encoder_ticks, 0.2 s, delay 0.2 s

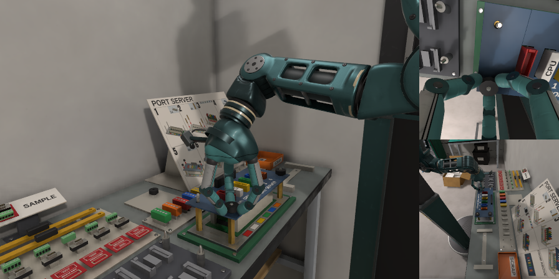R joints 69 -21 120 39 -89 104, 212 -148 89, 0 0 -100, -99 -17 0, 22, tips 0 -20 151, 16 9 151, -16 9 151. Torso joints 813. Base. Camera 415 270 320, -35 -91 -22, -93 37 -3
2831,1806,3411,2493,1030,3233,22,0,-20,151,16,9,151,-16,9,151,813,0,0,2048

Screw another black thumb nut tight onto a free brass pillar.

2687,1721,3459,2233,1381,3802,21,0,-21,151,17,9,151,-17,10,151,813,0,0,2048
